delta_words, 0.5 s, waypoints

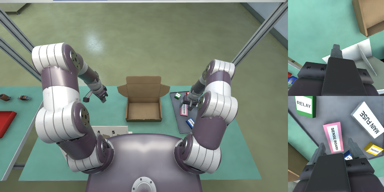R 329 823 414, 0 100 0, 99 0 -17, 77. L -269 678 387, -1 100 -2, 77 -1 -63, 0. Base. Head 0 58. Camera 881, 0 85 53, 100 0 0

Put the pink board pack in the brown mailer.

R right 1 down 40 tipaway 0 close 9 L down 1 tipaway 0 B500500500 E500499
